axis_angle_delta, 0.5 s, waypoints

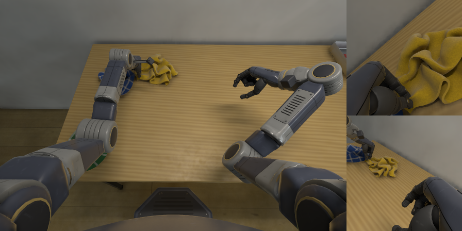R 491 -244 982, -3 45 -89, 90 39 17, 21, tips 15 21 124, 15 72 125, 6 43 75, -10 40 66, -21 39 60. L 705 171 838, 2 -1 -100, -100 3 -2, 0, tips 15 -41 126, 16 -55 127, 6 -43 64, -10 -41 58, -21 -40 52. Base. Head 0 60. Camera 101 0 1479, 49 0 -87, 0 -100 0

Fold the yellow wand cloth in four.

right position: 0.0 0.0 0.0; gripper: 2.1; thumb: 0.0 0.0 0.0; index: 0.0 0.0 0.0; middle: 0.0 0.0 0.0; ring: 0.0 0.0 0.0; little: 0.0 0.0 0.0
left position: -0.1 0.0 1.0; rotation: 0.11 0.98 -0.17 0.2; thumb: 0.6 -4.4 -2.4; index: 0.9 4.3 -2.6; middle: 0.0 -0.2 -0.2; ring: -0.1 -0.2 -0.2; little: 0.0 -0.2 -0.1
base: 0.0 0.0 0.0
head: -0.1 0.0
